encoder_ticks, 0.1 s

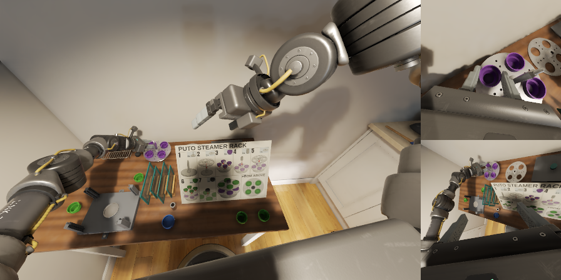R joints 123 34 -76 144 -68 6 22, 395 -79 1301, 39 50 -77, 27 -87 -42, 110. L joints 67 21 -97 30 -22 30 -119, 763 241 879, 48 -57 -67, -77 -63 -1, 46. Torso joints 841. Base. Camera 129 -14 1537, 67 -12 -73, -18 -98 0
3451,2439,1181,3685,1278,2114,2300,110,2806,2292,948,2385,1794,2394,698,46,841,0,0,2048

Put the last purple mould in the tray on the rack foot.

3451,2439,1181,3685,1278,2114,2300,110,2806,2290,947,2382,1794,2396,699,61,841,0,0,2048
